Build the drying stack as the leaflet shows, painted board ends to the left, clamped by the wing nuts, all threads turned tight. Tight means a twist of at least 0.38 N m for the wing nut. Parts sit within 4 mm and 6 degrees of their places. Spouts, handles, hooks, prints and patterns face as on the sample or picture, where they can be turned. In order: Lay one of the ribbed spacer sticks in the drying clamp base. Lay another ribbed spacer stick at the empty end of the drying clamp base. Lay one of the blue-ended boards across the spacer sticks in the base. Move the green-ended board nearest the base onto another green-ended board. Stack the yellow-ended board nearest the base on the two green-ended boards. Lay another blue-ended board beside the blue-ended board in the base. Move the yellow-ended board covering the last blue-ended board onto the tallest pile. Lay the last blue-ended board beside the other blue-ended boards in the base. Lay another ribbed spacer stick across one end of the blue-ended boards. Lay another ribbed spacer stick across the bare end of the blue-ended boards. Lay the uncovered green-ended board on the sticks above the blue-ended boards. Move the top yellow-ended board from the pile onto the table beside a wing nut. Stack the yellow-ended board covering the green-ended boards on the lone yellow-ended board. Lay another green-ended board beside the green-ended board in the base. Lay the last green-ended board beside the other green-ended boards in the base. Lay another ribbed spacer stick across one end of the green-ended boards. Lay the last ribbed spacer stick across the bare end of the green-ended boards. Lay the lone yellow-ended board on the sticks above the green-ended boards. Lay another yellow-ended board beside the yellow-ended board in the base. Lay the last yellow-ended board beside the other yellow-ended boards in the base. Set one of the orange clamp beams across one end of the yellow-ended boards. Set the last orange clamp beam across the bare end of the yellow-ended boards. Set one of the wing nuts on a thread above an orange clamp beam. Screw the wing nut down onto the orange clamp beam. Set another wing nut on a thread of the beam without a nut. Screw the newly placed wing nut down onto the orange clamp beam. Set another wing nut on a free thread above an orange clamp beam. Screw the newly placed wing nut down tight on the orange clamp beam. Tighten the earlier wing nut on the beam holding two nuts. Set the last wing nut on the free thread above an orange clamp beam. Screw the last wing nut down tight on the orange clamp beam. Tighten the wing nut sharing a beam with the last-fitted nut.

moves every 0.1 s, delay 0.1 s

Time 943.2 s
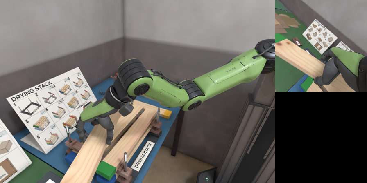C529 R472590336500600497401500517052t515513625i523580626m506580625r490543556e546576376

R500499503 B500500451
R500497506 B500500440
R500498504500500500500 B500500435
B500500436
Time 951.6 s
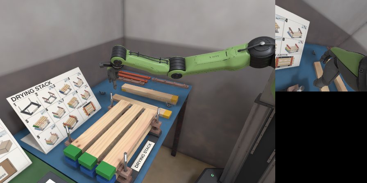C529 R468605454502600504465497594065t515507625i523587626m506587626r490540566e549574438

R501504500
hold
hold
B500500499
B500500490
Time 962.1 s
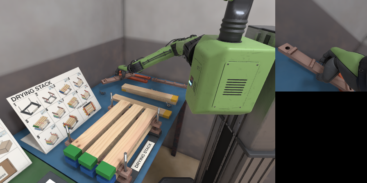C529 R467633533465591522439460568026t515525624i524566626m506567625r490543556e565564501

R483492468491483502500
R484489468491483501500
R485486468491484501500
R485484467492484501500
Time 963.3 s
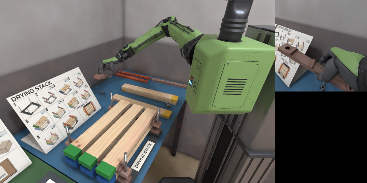C529 R449611492472589465405478520026t515525624i524566626m506567625r490543556e547534501

R492457477501482496500
R493456478503482496500
R493455479506483496500
R494456480508483497500
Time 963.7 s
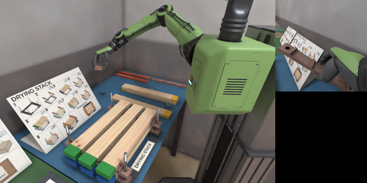C529 R445591481489591460402484490026t515525624i524566626m506567625r490543556e538519495

R495461481509484498500
R496468483509486499500
R497483487508490500500
R499498491506493501500
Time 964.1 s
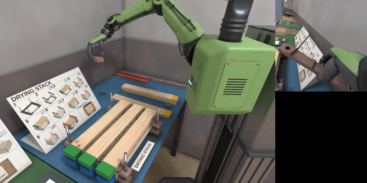C529 R443574473501596472407491465026t515525624i524566626m506567625r490543556e531505485

R501510495503496501500
R501514497502499501500
R501510499
R501503499500500500500
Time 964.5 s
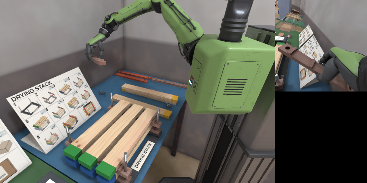C529 R443576471502597478409493459026t515525624i524566626m506567625r490543556e529503484

hold
hold
B499500501
B492500506
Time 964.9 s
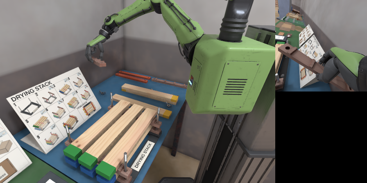C529 R443578470502598478409493459026t515525624i524566626m506567625r490543556e529504484

B479500516
Rt503520494 B465499527
B453499536
R503497498 B445498541
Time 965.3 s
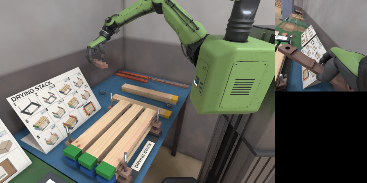C529 R446578464503598478411493455026t515525624i524566626m506567625r490543556e532504482

B441498544
B441498544
B446498540
B455498535
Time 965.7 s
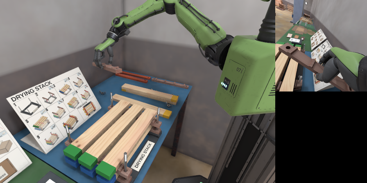C529 R462577448506598479417493444026t515525624i524566626m506567625r490543556e544504476

B467499525
R497502500 B482500512
R497502501 B494500506
B501500512
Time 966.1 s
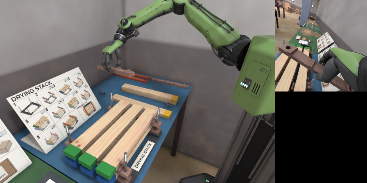C529 R472577439507598480422492438026t515525624i524566626m506567625r490543556e551504473

B501500527
R500499498 B500500543
R501498497 B500500555
B500500564
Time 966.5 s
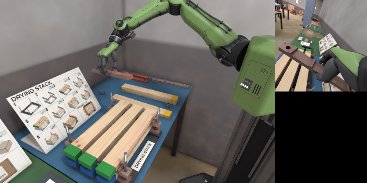C529 R467578428509598480427492432026t515525624i524566626m506567625r490543556e544504468

B500500570
B500500573
R501499499 B500500573
B500500569
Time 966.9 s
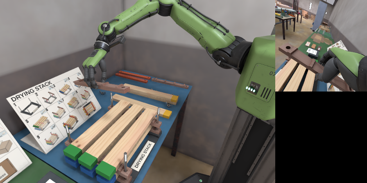C529 R461578394513598482442493419026t515525624i524566626m506567625r490543556e529504449

B500500562
R500500500 B500500553
B500500541
R500500501 B500500526
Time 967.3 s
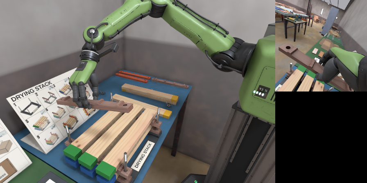C529 R462578362516598485459493409026t515525624i524566626m506567625r490543556e518504429

B500500511
R499499502
hold
hold
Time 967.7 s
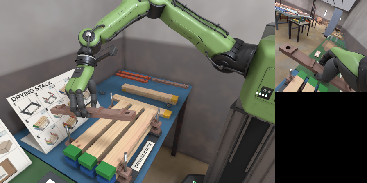C529 R463578354516598486463493407026t515525624i524566626m506567625r490543556e515504423

hold
Rt501520494
hold
hold
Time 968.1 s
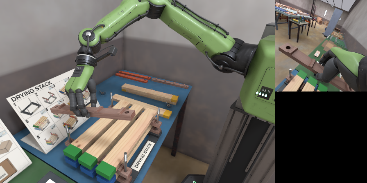C529 R463578354516598486463493407026t515525624i524566626m506567625r490543556e515504423

R500498500
R500493500e500494500
R500489500e500489500
R501489500e500489500
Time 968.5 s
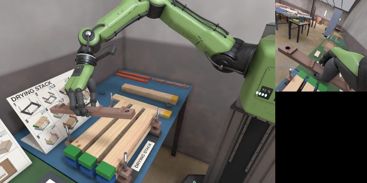C529 R463577355517598486463493407026t515525624i524566626m506567625r490543556e516503423

hold
hold
hold
hold
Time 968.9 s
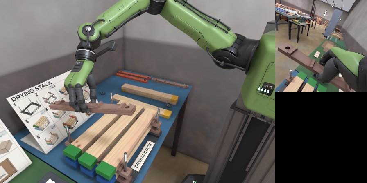C529 R463574355517598486463493407026t515525624i524566626m506567625r490543556e515500423

hold
R499511500498502503500
R498526501497504506500
R498540503499506507500
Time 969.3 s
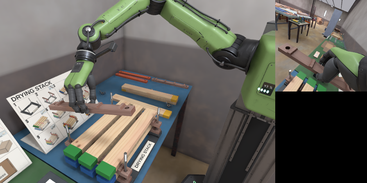C529 R463576354515598484462491408026t515526624i524566626m506567625r490543556e515501424

R499546503502507508500
R502546501506506508500
R503542500510505507500
R502531499510503504500
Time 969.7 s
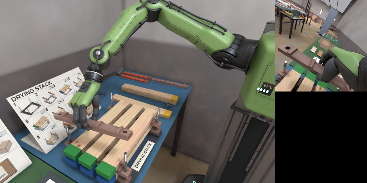C529 R462592356504599485456488411026t515525624i524566626m506567625r490543556e512508426

R501520498507501501500
R501509499504500500500
R500502500
hold
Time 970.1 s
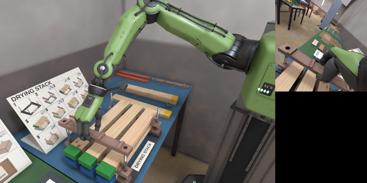C529 R463604356499600498453497412026t515526624i524566626m506567625r490543556e510508418

hold
hold
hold
R500500500499501500500
R501500500
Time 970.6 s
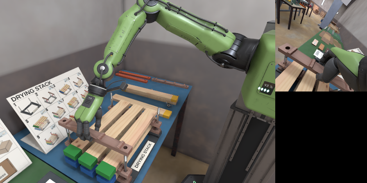C529 R463604356499600498453498412026t515526624i524566626m506567625r490543556e510507417

hold
hold
R500500499
hold
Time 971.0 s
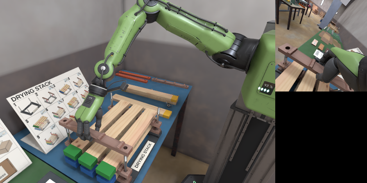C529 R463604356499600497452497412026t515525624i524566626m506567625r490543556e510507418

hold
R500502499500500499500
R500504499501500499500
R500505499503500499500
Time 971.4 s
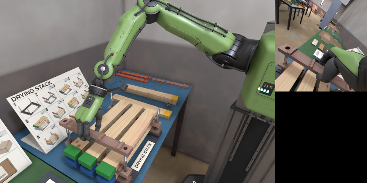C529 R463605356500600497452498412026t515526624i524566626m506567625r490543556e510508418

R500505499503501499500
R500506499503501499500
R500507500503500500500
hold
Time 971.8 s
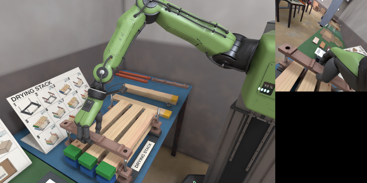C529 R463608356501600502451502413026t515526624i524566626m506567625r490543556e509508414

hold
hold
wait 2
R500500499
R500505499e500505499
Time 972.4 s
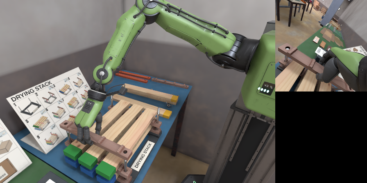C529 R463608356501600503452503413026t515526624i524566626m506567625r490543556e509508412

R500513500e500514500
R500521500e500520499
R500524499e500522498
R500524499e500523498
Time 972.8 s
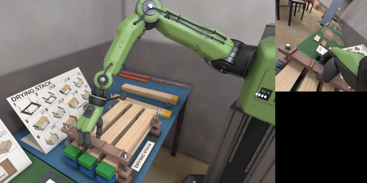C529 R463615356501600503451503413026t515526624i524566626m506567625r490543556e509513412

R500520499e500521500
R500512500e500515501
hold
hold
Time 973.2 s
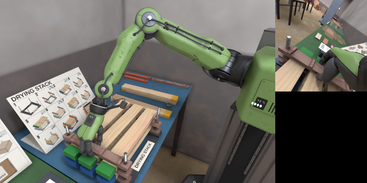C529 R463622356501600503452503413026t515526624i524566626m506567625r490543556e509522412

hold
Rt503519495i499489497m499490496
hold
Rt501511498i500494498m499494498
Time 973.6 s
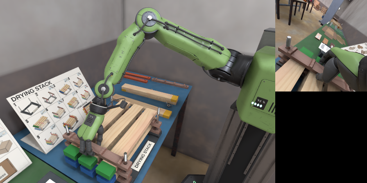C529 R463622356501600503452503413026t515525624i524566626m506567625r490543556e509522412

Rt500501500i500499500m500499500
Rt500499500i499502500m501502500
Rt500498499i499503500m501503500
Rt500497500i500504500m500504500
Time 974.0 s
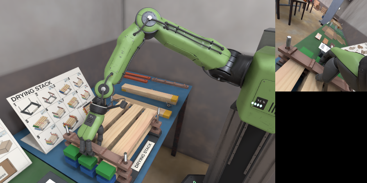C529 R463622356501600503452503413030t515523625i524568626m506568625r490543556e509522412

Rt500495500i500507500m500506500r500499502
Rt500497500i500505500r500499505
Rr500499505
Rr500499506
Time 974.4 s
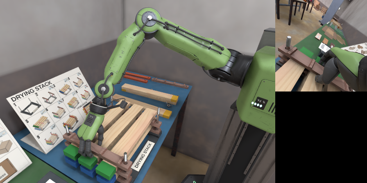C529 R463622356501600503452503413040t515519624i523574626m506574625r490542558e509522412

Rr500499505
Rr500499504
hold
hold
R500490500497499499500
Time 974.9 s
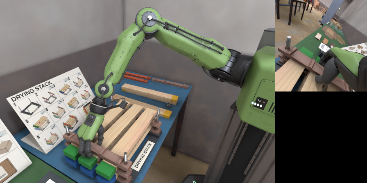C529 R463622356501600503452503413040t515519624i523574626m506575625r490540565e509522412

R500480501493498499500
R498476502492499499500
R496478503492499499500
R490483505493502502500
